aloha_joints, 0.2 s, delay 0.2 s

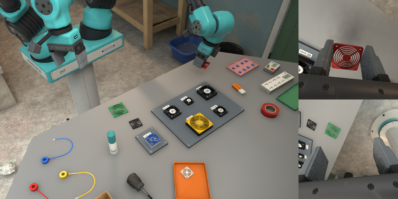R joints -12 11 122 -32 46 -82, 508 -267 1080, 17 -2 -98, -90 -41 -15, 80. L joints -7 48 80 -15 69 30, 682 221 925, -24 -6 -97, -23 97 -1, 49. Camera 1152 -558 1562, -50 50 -70, 71 71 0
[-0.114, 0.842, 1.391, -0.264, 1.207, 0.517, 0.52, -0.212, 0.187, 2.125, -0.558, 0.810, -1.425, 0.85]

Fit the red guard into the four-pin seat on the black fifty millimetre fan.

[-0.240, 0.939, 1.246, -0.249, 1.298, 0.487, 0.43, -0.212, 0.187, 2.125, -0.558, 0.810, -1.425, 0.85]
